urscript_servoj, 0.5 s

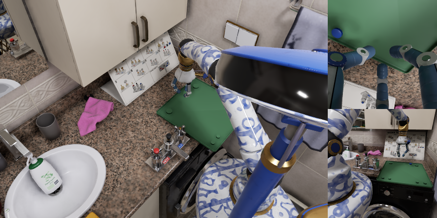R joints -22 42 -19 80 15 61 -127, 592 92 99, -1 0 -100, -59 80 1, 26, tips 0 -21 147, 18 11 146, -18 10 147. Torso joints 569. Base. Camera -260 428 1071, 61 -17 -77, -26 -97 1
servoj([-0.3856, 0.7267, -0.3393, 1.4001, 0.2592, 1.0716, -2.2091])
rq_move(208)
set_thumb([0.000, -0.021, 0.147])
set_index([0.018, 0.011, 0.146])
set_middle([-0.018, 0.010, 0.147])
set_torso([0.569])
set_base([0.000, 0.000, 0.0000])

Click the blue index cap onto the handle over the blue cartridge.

servoj([-0.1849, 0.9864, -0.2446, 0.9713, 0.2233, 1.2073, -2.6798])
set_index([0.018, 0.011, 0.147])
set_middle([-0.019, 0.011, 0.147])
